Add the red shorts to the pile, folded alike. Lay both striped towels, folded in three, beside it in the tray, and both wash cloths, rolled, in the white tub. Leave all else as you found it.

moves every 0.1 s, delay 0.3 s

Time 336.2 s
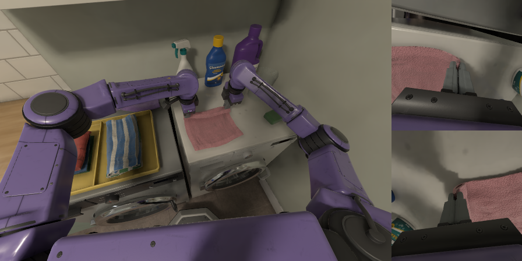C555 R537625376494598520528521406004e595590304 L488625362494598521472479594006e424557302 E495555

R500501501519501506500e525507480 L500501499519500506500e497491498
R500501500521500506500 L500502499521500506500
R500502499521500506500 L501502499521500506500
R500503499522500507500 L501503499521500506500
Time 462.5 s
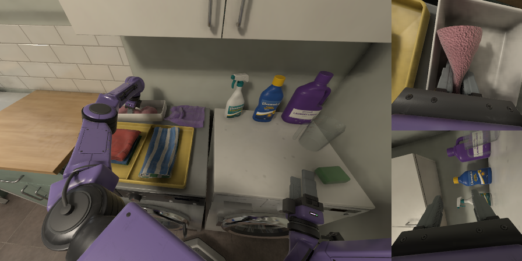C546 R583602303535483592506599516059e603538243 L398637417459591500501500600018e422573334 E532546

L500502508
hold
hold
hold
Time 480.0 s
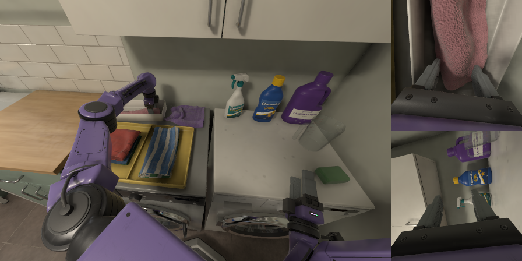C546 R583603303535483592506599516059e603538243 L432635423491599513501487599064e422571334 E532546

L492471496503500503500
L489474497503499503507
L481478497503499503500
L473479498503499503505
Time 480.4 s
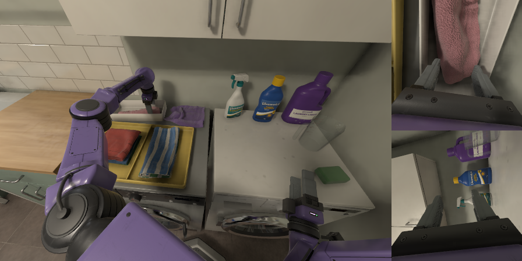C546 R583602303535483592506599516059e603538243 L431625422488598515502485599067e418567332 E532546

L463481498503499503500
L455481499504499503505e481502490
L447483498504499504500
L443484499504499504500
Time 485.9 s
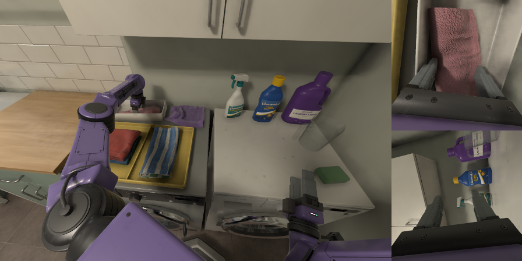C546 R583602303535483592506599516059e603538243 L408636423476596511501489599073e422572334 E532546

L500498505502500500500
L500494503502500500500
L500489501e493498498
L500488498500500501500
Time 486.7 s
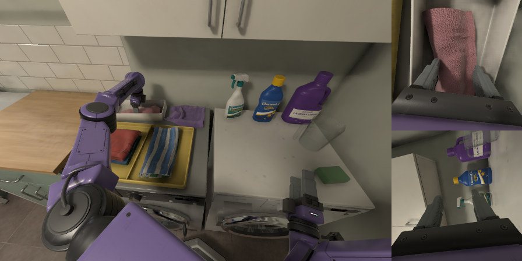C546 R583602303535483592506599516059e603538243 L408632424475596513501487599074e421571334 E532546

L500506495496500504500
L500508498497500503500
L501510499
L500510499498500502500
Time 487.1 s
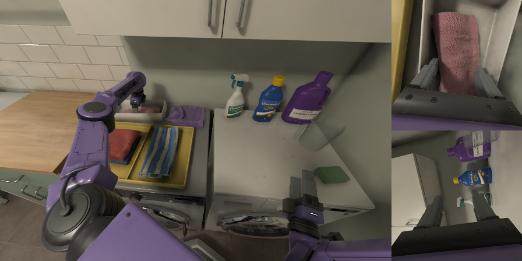C546 R583602303535483592506599516059e603538243 L408633422470595509501491600074e422571334 E532546

L500509499
L500506499499500501500
hold
L500501500
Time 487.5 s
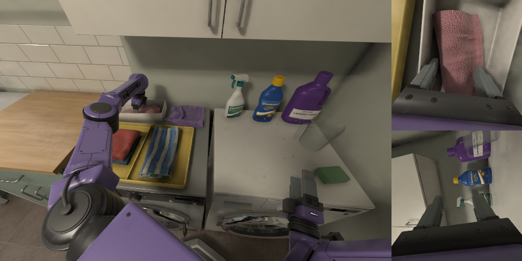C546 R583602303535483592506599516059e603538243 L408636421468595506501494600074e425573335 E532546

hold
hold
hold
L500500500500500500497
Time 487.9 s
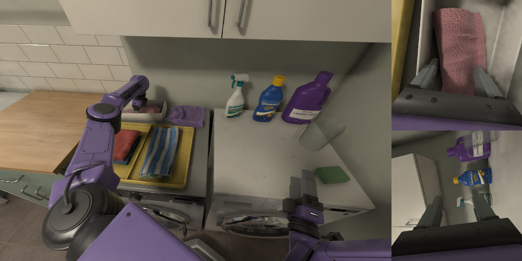C546 R583602303535483592506599516059e603538243 L408637421467594505501495600074e425573335 E532546

hold
L500501500499500500497
hold
L500502500499500500497
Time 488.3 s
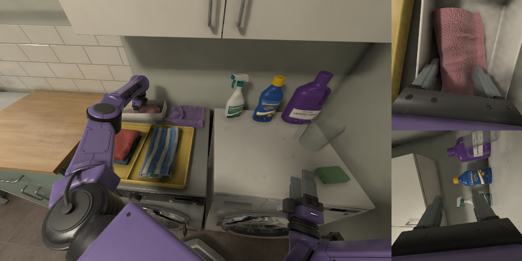C546 R583602303535483592506599516059e603538243 L408637421467594506501495600067e425573335 E532546

L500502499499500500500
L500501499499500500497
L500501499499500499500
L500501499499500499497
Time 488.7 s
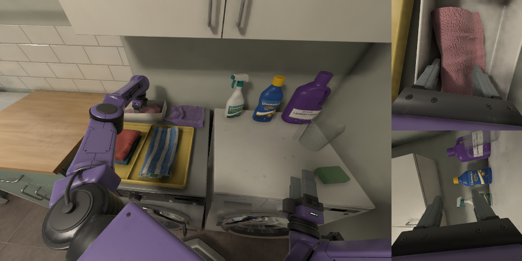C546 R583602303535483592506599516059e603538243 L408637422467594505501496600065e427574336 E532546

L500501499499500498500
L500501498499500498497
hold
L500501498500500498497
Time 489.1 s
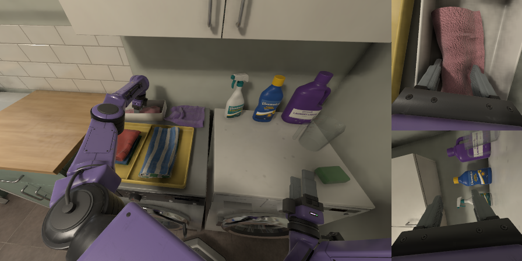C546 R583602303535483592506599516059e603538243 L408637421468595504501496600059e427574336 E532546

L500501498
L499501498500500498497
L499501498
L499501498499500498497
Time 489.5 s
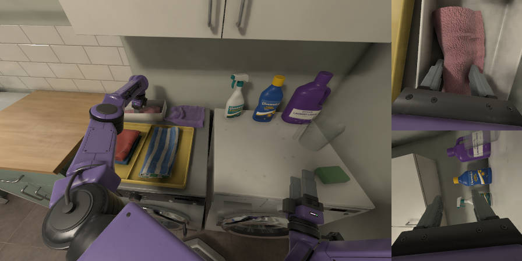C546 R583602303535483592506599516059e603538243 L409638421471596504501496600050e426574336 E532546

L500501498499500498500
L500502498500500498497
L500502498500500498500
L500501499500500499497
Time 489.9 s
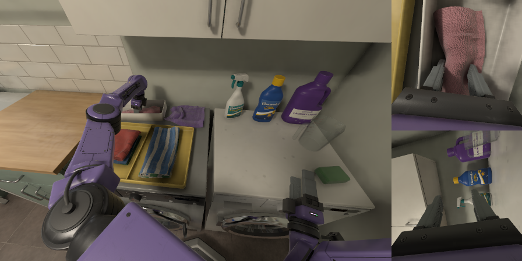C546 R583602303535483592506599516059e603538243 L408638420473596504501496600048e425574335 E532546

L500501499
L500501500499500500497
hold
L500501500500500500497
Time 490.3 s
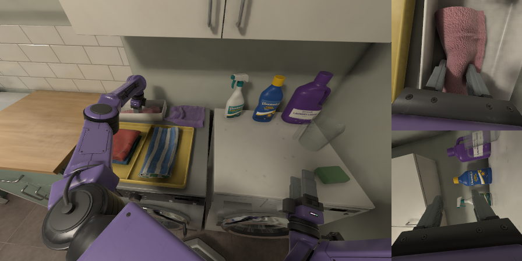C546 R583602303535483592506599516059e603538243 L408638420474596504501496600042e423573335 E532546

L500502499500500500500
L499502499500500500497
hold
L500501500499500500497
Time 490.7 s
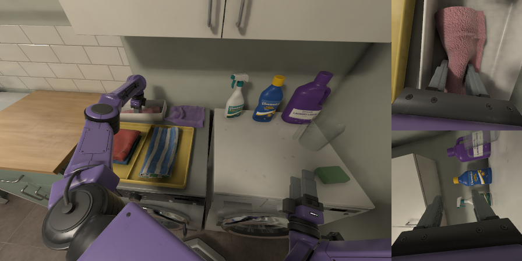C546 R583602303535483592506599516059e603538243 L408638420474596504501496600034e423573335 E532546

hold
L500502500499500500497
hold
L500502500500500500497
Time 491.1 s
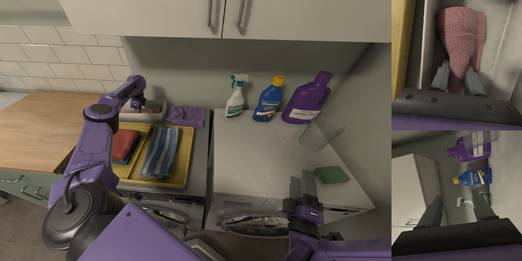C546 R583602303535483592506599516059e603538243 L408638420474597504501496600031e424573335 E532546

hold
L499502500500500500497
hold
L499502499500500500497
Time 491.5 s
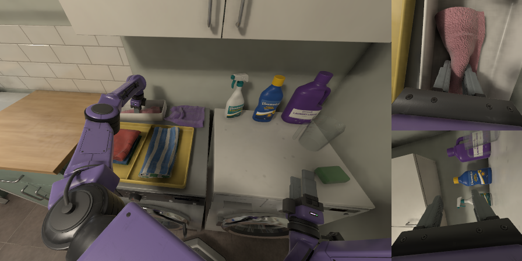C546 R583602303535483592506599516059e603538243 L408638420474597504501496600027e424574335 E532546

hold
hold
L500502500
L500502500499500501500
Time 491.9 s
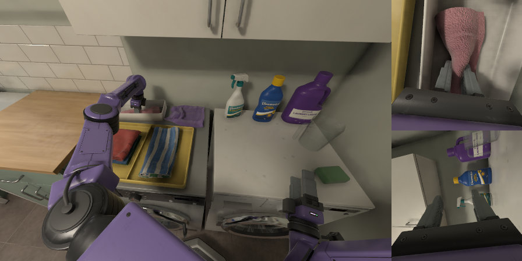C546 R583602303535483592506599516059e603538243 L408638420475597504501496600023e423573335 E532546

hold
L500502500499500500497
hold
hold
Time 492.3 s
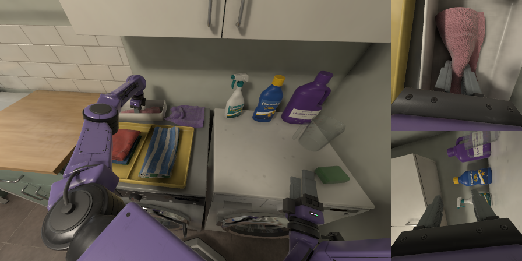C546 R583602303535483592506599516059e603538243 L408638420474596504501496600023e423573335 E532546

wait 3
L499498500500501500500
L499494499500501499500
L499487499501500497500
L499481498502500495500
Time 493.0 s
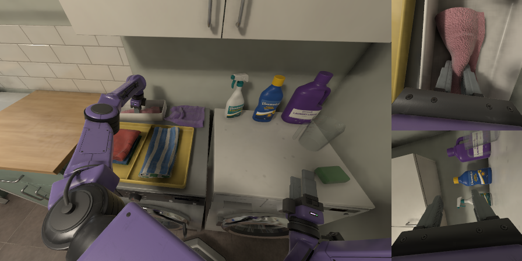C546 R583602303535483592506599516059e603538243 L408638420475597504501496600022e424573335 E532546

L500478498502500495497
L501477498502501494500
L502477498502501494500
L501477498502500494500
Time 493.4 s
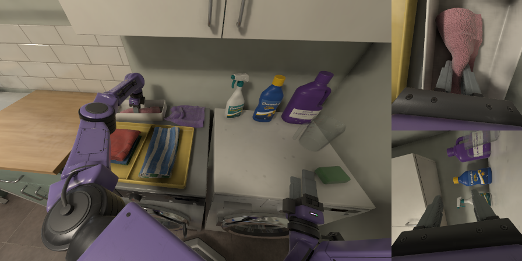C546 R583602303535483592506599516059e603538243 L408632419479598506501495600021e419571333 E532546

L502477498503500494500
L501477498503500495500
L501477499503501495500
L501477499502501495500
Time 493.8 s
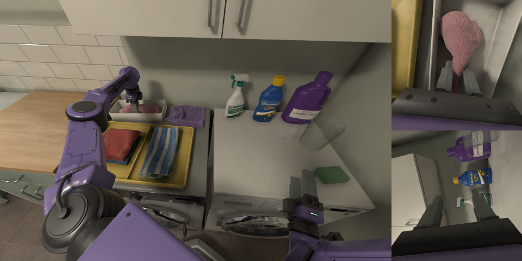C546 R583602303535483592506599516059e603538243 L409625419485599508501492600020e415568330 E532546

L502477499502501494500
L502478499502500494500
L502481499502500495500
L502484499502500496500
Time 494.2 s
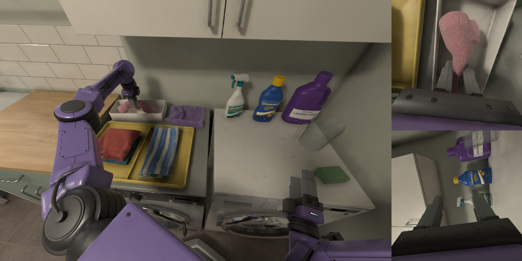C546 R583602303535483592506599516059e603538243 L409618419490599511501489599020e412565329 E532546

L501490499
hold
hold
hold
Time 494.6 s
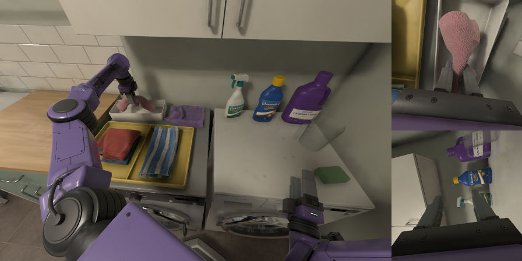C546 R583602303535483592506599516059e603538243 L410612418496599514501486599020e410564327 E532546

hold
hold
hold
hold
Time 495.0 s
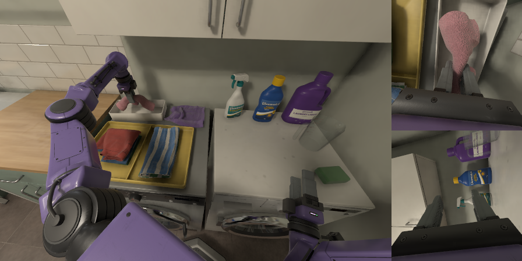C546 R583602303535483592506599516059e603538243 L410611418497599514501486599020e410564327 E532546

hold
hold
hold
R498500502500499500500 L504490495500501499500e495502498
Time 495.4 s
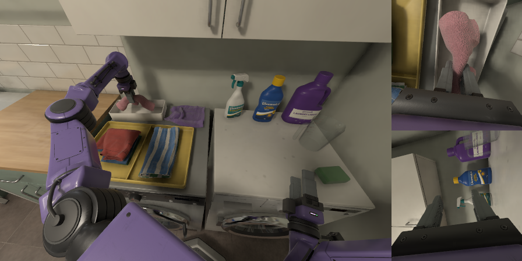C546 R583602303535483592506599516059e603538243 L410611418496599514501486599020e410564327 E532546

R496499504500497500503 L509481489499502499500
R492499507500495500500 L516471480498503498500
R490498509500493500500 L523467474497504497500
R489498510500494500500 L530472470495503496500
R490498510499495500500 L535481468494503497500
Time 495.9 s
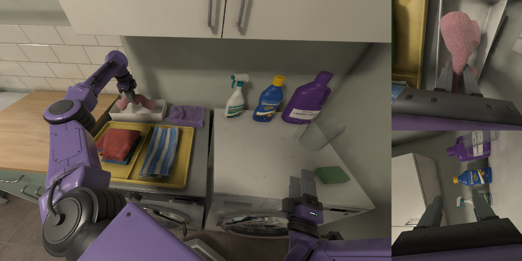C546 R582602304533483593506599516062e602537243 L411608416497599513502487599020e407564325 E532546

R491498509 L539488467494502497500
R491499509499497500503 L543492467494502498500
R491499508499497500500 L547493466494501497500
R491499508499497501500 L550494466493501497500
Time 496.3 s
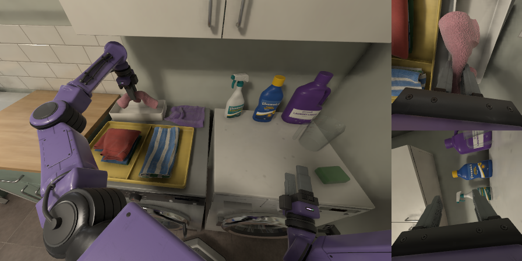C546 R579602307527483595505599516062e598535246 L421600407501600509505491599020e403563322 E532546

R492499507499497501500e488494505 L553495465493501497500
R492499507e486493506 L554495466493502497500
R492498507499497500500 L556496466493502498500
R491498507 L556497466493502497500
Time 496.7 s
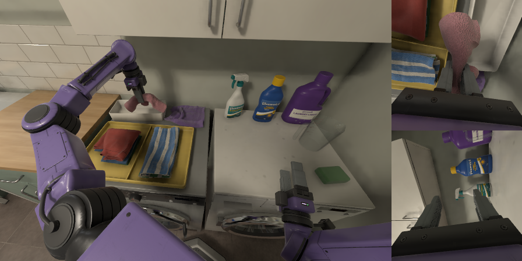C546 R576601310524484596504599515065e595533247 L436597396504600503506497600020e401563320 E532546

R491499507499497500503 L557498466494501497500
R491499507499497500500 L557498467494501497500e512495509
R492499507499497500500 L556499468493501497500
R491498507 L555500469493501497500
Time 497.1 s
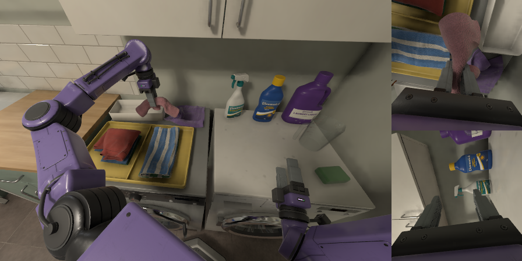C546 R573601312521485597503599514065e591531249 L454596385507600496508504600020e403561322 E532546

R491498507499498500500 L554500470492500497500
R491498507499498500500 L553500470492500496500
R491498506500498500500 L553501470492499496500
R491499506500498500503 L553502470492499496500
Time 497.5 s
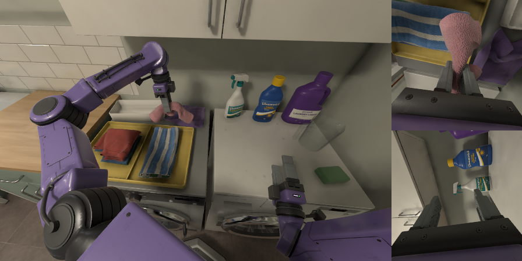C546 R570601315518486597503599514068e588530250 L472596375509599489509510599020e409559325 E532546

R491498506500498500500 L553503471492499496500e524496512
R491498507499498500500 L554503472492499496500
R490498507499498500500 L554504472492498495500
R490498507499498500500 L554504473492498495500
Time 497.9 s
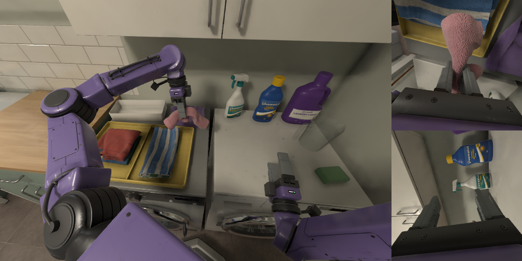C546 R566600317516487598503599513071e586529251 L492596364514597479509520598020e416556329 E532546

R490498507500498500500 L554506473492498495500
R491498506500498501503 L554506474492499496500
R491498506500498501500 L554508474492499496500e534502510
R491498506500498500500 L554508475492499496500e536505510
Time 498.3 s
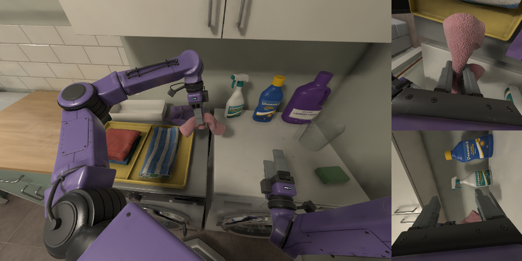C546 R563599319514487598502599512071e583528251 L510598355519594471508528596020e426554333 E532546

R490498507500498500500 L555509475492498496500
R490498506499498500500 L554508476493498495500
R491498505499498500500 L547508479494499496500
R493499504 L537506484495499496500
